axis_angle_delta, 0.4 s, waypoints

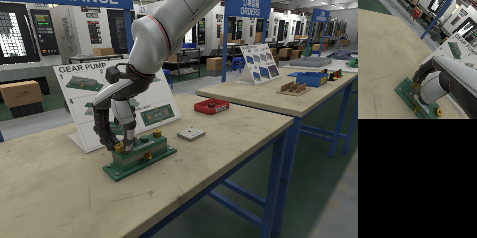R 654 332 80, 0 -1 -100, 88 48 0, 27, tips 21 42 176, 33 90 178, 9 91 178, -14 57 94, -30 55 84. Camera 150 441 336, 80 -47 -36, -52 -86 -4

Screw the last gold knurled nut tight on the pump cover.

position: 0.1 0.1 0.1; rotation: 0.03 0.01 1.00 25.9; gripper: 2.7; thumb: 0.0 0.0 0.0; index: 0.0 0.0 0.0; middle: 0.0 0.0 0.0; ring: 0.0 0.0 0.0; little: 0.0 0.0 0.0
